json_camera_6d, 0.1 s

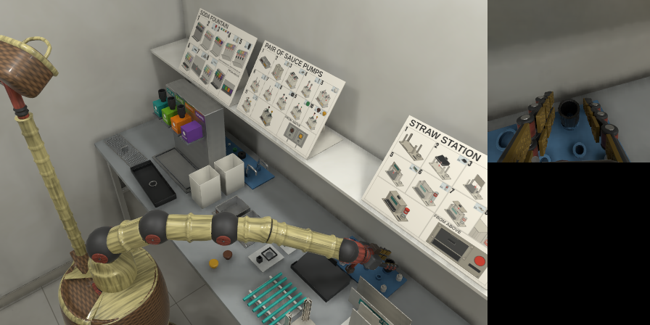R 547 369 1574, 73 27 63, 38 60 -70, 46. Base. Camera 1398, -2 -76 -65
{"arm": {"position": [0.547, 0.369, 1.574], "rotation": [0.564, -0.753, -0.339, 0.382, 0.602, -0.702], "gripper": 0.046}, "base": [0.000, 0.000, 0.000]}

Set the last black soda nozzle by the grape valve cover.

{"arm": {"position": [0.546, 0.380, 1.582], "rotation": [0.559, -0.754, -0.344, 0.377, 0.601, -0.705], "gripper": 0.046}, "base": [0.000, 0.000, 0.000]}
